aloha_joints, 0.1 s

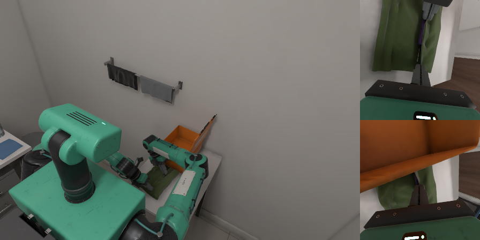R joints 80 -4 -108 67 81 -102 78, 575 16 36, -4 -54 -84, -6 -84 54, 2. L joints 68 41 -104 126 -144 47 -76, 435 23 38, 28 -54 -79, -6 -83 55, 2. Torso joints 654. Base. Camera -138 -368 1063, 72 33 -61, 49 -87 10
[1.182, 0.708, -1.810, 2.203, -2.522, 0.817, -1.330, 0.02, 1.403, -0.076, -1.893, 1.174, 1.406, -1.779, 1.369, 0.02, 0.654, 0.000, 0.000, 0.000]

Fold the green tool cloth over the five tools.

[1.176, 0.715, -1.812, 2.202, -2.528, 0.810, -1.333, 0.03, 1.401, -0.089, -1.897, 1.158, 1.405, -1.784, 1.357, 0.03, 0.654, 0.000, 0.000, 0.000]
